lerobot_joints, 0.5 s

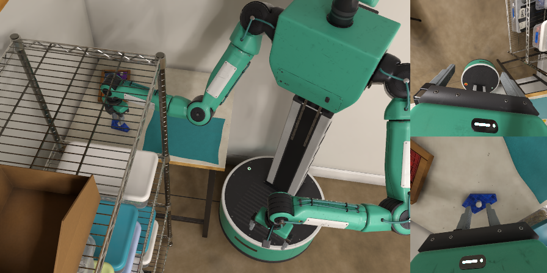R joints 32 8 75 77 -29 -93 111, 396 -681 49, 0 0 -100, 9 100 0, 35. L joints 45 29 -61 100 52 -98 58, 542 125 166, 0 0 -100, 0 -100 0, 110. Torso joints 825. Base. Camera 1135 204 1416, -52 -31 -80, -57 82 5
{"right_j1.pos": 32.3, "right_j2.pos": 8.2, "right_j3.pos": 74.7, "right_j4.pos": 76.8, "right_j5.pos": -28.8, "right_j6.pos": -93.2, "right_j7.pos": 110.7, "right_grip.pos": 32, "left_j1.pos": 44.5, "left_j2.pos": 29.0, "left_j3.pos": -61.2, "left_j4.pos": 99.7, "left_j5.pos": 52.0, "left_j6.pos": -98.0, "left_j7.pos": 57.8, "left_grip.pos": 100, "t1.pos": 825.2, "forward.pos": 0.0, "left.pos": 0.0, "turn_left.pos": 0.0}

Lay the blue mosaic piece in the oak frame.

{"right_j1.pos": 31.3, "right_j2.pos": 8.3, "right_j3.pos": 75.8, "right_j4.pos": 73.1, "right_j5.pos": -27.8, "right_j6.pos": -89.2, "right_j7.pos": 111.4, "right_grip.pos": 16, "left_j1.pos": 44.5, "left_j2.pos": 29.0, "left_j3.pos": -61.2, "left_j4.pos": 99.7, "left_j5.pos": 52.0, "left_j6.pos": -97.9, "left_j7.pos": 57.7, "left_grip.pos": 100, "t1.pos": 825.2, "forward.pos": 0.0, "left.pos": 0.0, "turn_left.pos": 0.0}
